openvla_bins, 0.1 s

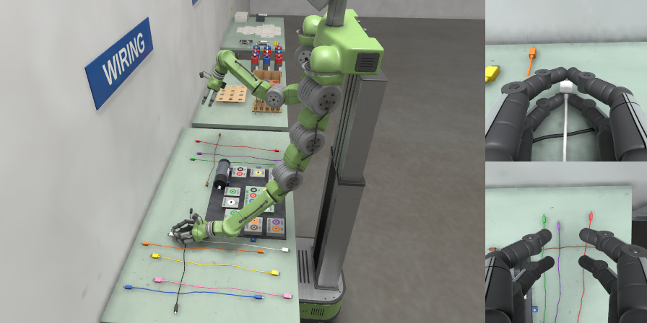R -184 -317 1790, -41 72 56, 8 -59 80, 30, tips 18 -23 147, 18 23 147, -18 23 147, -18 -23 147. L -281 301 1448, -94 15 32, 18 -58 80, 0, tips 18 7 146, 18 -6 146, -18 -10 148, -18 10 148. Base. Camera 1925, 0 -81 -59

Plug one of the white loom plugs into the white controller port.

128 128 128 128 128 128 61 128 128 128 128 128 128 128 128 128 128 128 128 128 125 126 128 128 128 0 128 128 128 128 128 128 128 128 128 128 128 128 128 128 128
